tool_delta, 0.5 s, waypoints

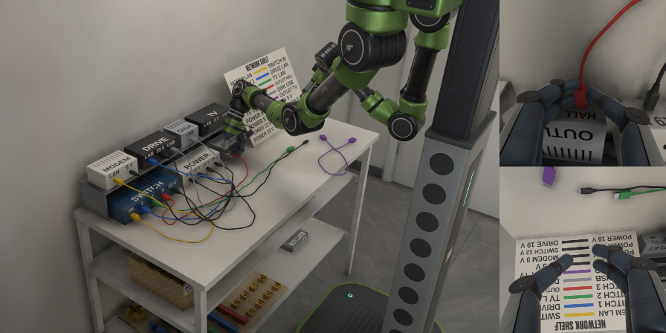R 249 793 1851, -36 90 26, -58 0 -82, 25, tips 0 -21 146, 12 20 146, -12 21 147. L -28 951 1676, 4 99 10, -65 10 -75, 8, tips 0 11 144, 12 -12 146, -12 -15 146. Base. Camera 1764, 2 51 86, 100 -3 0

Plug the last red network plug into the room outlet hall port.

R500500501500500500501t500500500i500500500m500500500 L508499481501499507519t500511502i500491501m500494500
